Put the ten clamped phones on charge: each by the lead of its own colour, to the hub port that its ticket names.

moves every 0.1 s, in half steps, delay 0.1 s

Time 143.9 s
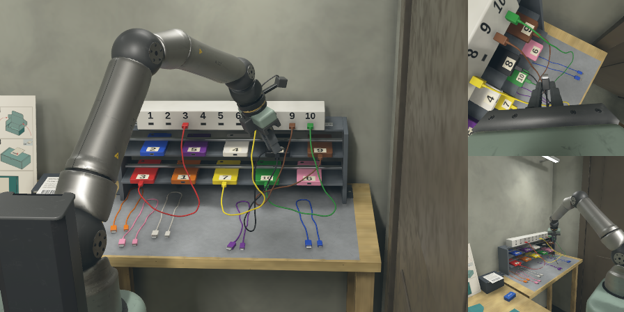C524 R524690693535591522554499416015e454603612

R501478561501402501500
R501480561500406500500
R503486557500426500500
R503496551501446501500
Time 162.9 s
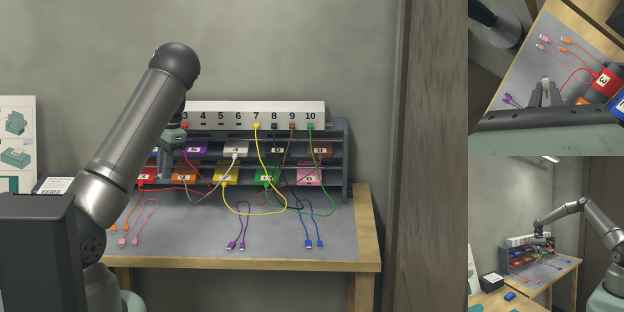C524 R456702687486599493454500589015e472610608

R535460542500594500500
R535462542500596500500
R535464542500596500500
R533466540500596500500
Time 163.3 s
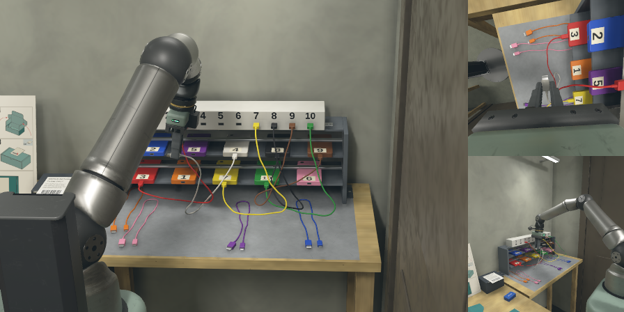C524 R463693696484599504525500597015e468607608

R535470542500596500500
R535474542499596499500
R533482540499596499500
R532486541500594500500
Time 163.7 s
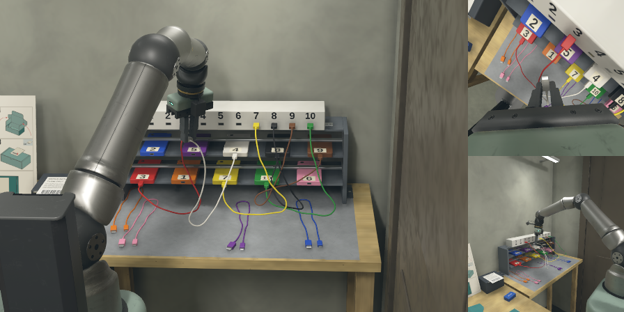C524 R471687705491599513584501554015e463606610

R532488541501588499500
R528494540501570499500
R518502538500548500500
R512506535500526500500
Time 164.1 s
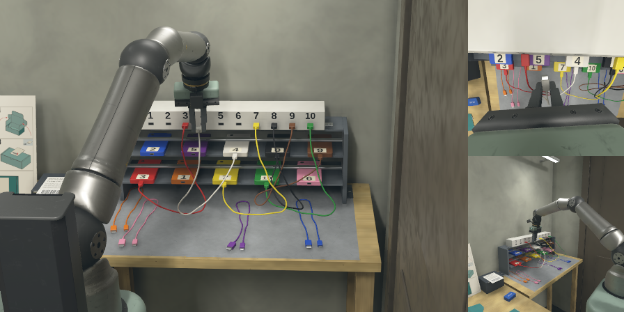C524 R477685714500599516600500498015e457610617

R505510533
R503508524500502500500
R502506514
R501502507
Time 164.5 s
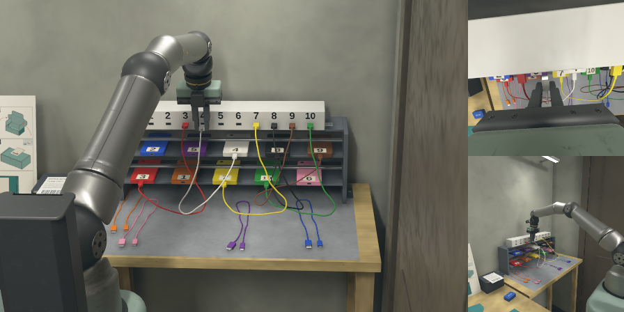C524 R478686720501599516600500490015e456618623

hold
hold
hold
hold
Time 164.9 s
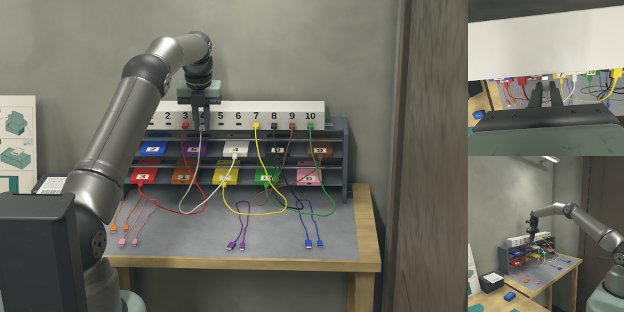C524 R478687721501599516600500490015e456620624

hold
R500500503
R500502506
R500502508
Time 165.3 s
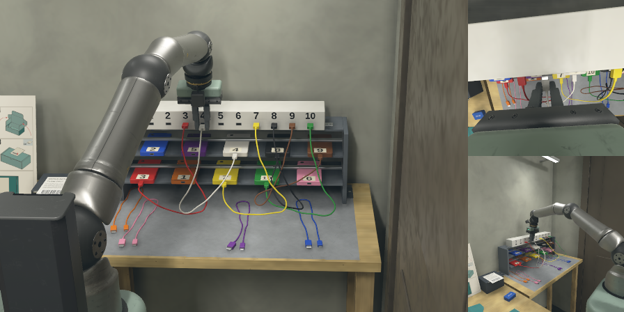C524 R478686721501599516600500490015e456620624

R501500510
R502500514
R502500517
R500500518
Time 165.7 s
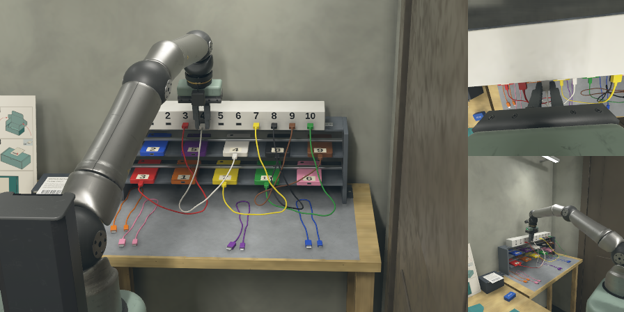C524 R479687723501599515600501490015e456624626

R502500520
R503500521
R502500520
hold
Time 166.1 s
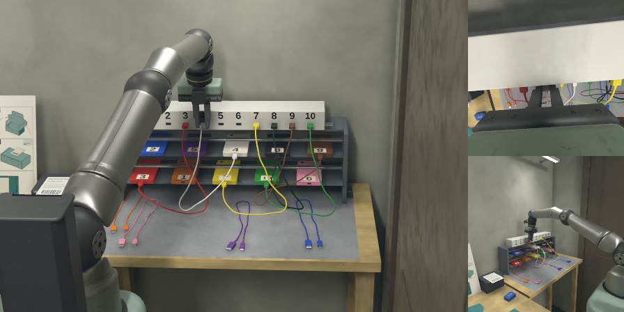C524 R479687725501599513600501490015e456630630

hold
R502502511
R503502506
R501500504
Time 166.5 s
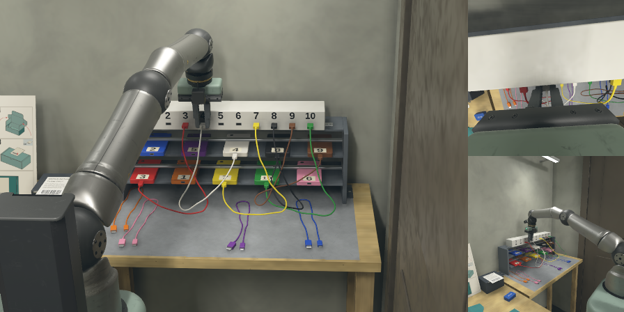C524 R479687725501599514600500490015e456630630

hold
hold
R500500503
R500500500501500499510
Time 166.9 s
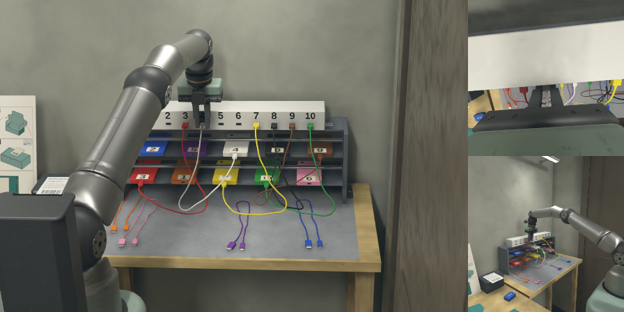C524 R479687725501599515600500490015e456628629

R500500500501500499508
hold
R499492496
R501482489500502500497
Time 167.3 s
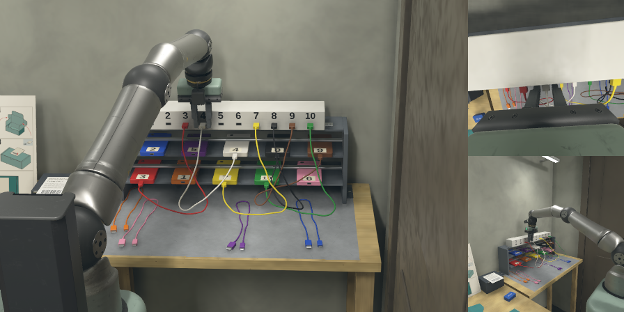C524 R479687725502599516600500490023e456626628

R506474473500508500500
R516476458500520500500
R535492437500542500500e508430449
R550512421500562500500e507430445
